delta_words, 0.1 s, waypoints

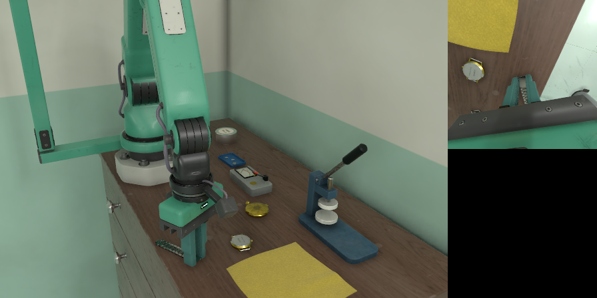R -52 453 579, 0 100 0, -58 0 -82, 15. Camera 465, 0 40 92, 100 0 0

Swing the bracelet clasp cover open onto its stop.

R right 2 up 37 away 2 tipnear 9 tipright 3 close 6
